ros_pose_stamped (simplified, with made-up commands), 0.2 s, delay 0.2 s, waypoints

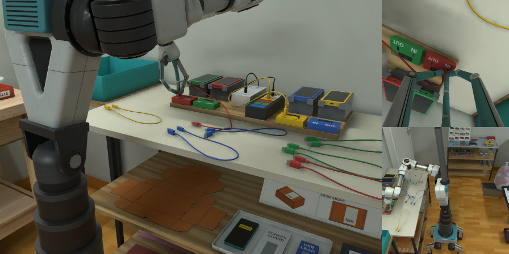R 621 85 59, 33 -3 -94, 9 100 0, 2, tips 0 -10 198, 4 5 198, -3 5 197. Base. Camera -412 -649 403, 78 51 -36, 55 -84 0
pose: {position: {x: 0.6206, y: 0.0847, z: 0.0590}, orientation: {x: 0.043, y: 0.985, z: -0.005, w: 0.167}}
gripper: {position: 0.0015}
thumb: {thumb_x: 0.0000, thumb_y: -0.0100, thumb_z: 0.1979}
index: {index_x: 0.0036, index_y: 0.0047, index_z: 0.1980}
middle: {middle_x: -0.0030, middle_y: 0.0048, middle_z: 0.1966}
base: {forward: 0.0000, left: 0.0000, turn_left: 0.000}

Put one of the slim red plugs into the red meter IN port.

pose: {position: {x: 0.6206, y: 0.0847, z: 0.0530}, orientation: {x: 0.045, y: 0.986, z: -0.006, w: 0.161}}
gripper: {position: 0.0464}
thumb: {thumb_x: 0.0000, thumb_y: 0.0200, thumb_z: 0.1845}
index: {index_x: -0.0313, index_y: -0.0184, index_z: 0.1752}
middle: {middle_x: 0.0285, middle_y: -0.0165, middle_z: 0.1774}
base: {forward: 0.0001, left: 0.0006, turn_left: 0.000}
